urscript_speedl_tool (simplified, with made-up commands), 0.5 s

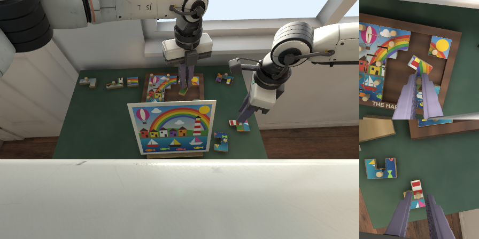R 205 460 263, -1 100 0, 31 0 95, 27. L 20 445 377, -1 100 -1, 96 1 29, 10. Base. Head 0 62. Camera 523, 0 88 47, 100 0 0

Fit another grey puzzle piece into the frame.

right: speedl(in_tool([-0.007, -0.004, 0.033, 0.00, 0.00, -0.03]), a=5)
right: rq_move(201)
left: speedl(in_tool([-0.012, 0.077, 0.021, -0.01, 0.00, -0.66]), a=5)
left: rq_move(255)
set_base([0.000, 0.000, 0.000])
set_head([0.00, 0.00])
